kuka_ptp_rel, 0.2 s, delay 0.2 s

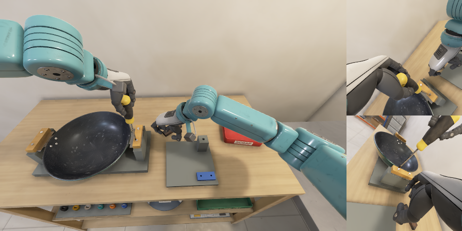R joints 63 24 -64 106 57 -71 9, 459 3 143, 0 0 -100, 48 88 0, 23, tips 16 21 106, 17 73 108, 6 44 74. L joints 123 42 -104 125 73 -71 75, 459 119 299, 0 1 -100, -98 22 1, 23, tips 15 -25 125, 25 -64 126, 6 -63 126. Torso joints 320. Base. Head -3 46. Camera 144 -4 577, 70 -4 -72, -5 -100 0

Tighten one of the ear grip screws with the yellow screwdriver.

R: PTP_REL {A1 -0.04, A2 -0.02, A3 -0.03, A4 -0.06, A5 -0.03, A6 0.05, A7 -0.03}
L: PTP_REL {A1 0.60, A2 -8.80, A3 -1.68, A4 -8.33, A5 9.24, A6 -10.51, A7 21.02}
L: GRIP(7.7)
L: SET_thumb({thumb_x 0.7, thumb_y -1.6, thumb_z -0.3})
L: SET_index({index_x -0.6, index_y 1.2, index_z -0.3})
